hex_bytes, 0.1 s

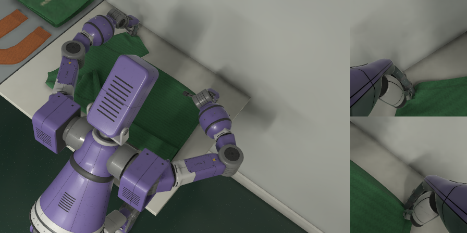R 326 1691 1045, 0 100 0, 55 0 83, 0, tips 16 44 122, 20 58 126, 4 58 125, -12 53 122. L -23 1691 1422, 0 100 0, -55 0 -84, 0, tips 15 -51 119, 22 -55 125, 5 -53 124, -12 -51 122. Base. Camera 2507, 10 86 50, 99 -11 0

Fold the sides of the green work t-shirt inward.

8007F17E1800800800FFF80080080080080080080080080080080080080580C7CC800800800FFF8007F08047F880D802803818806800814800800800800
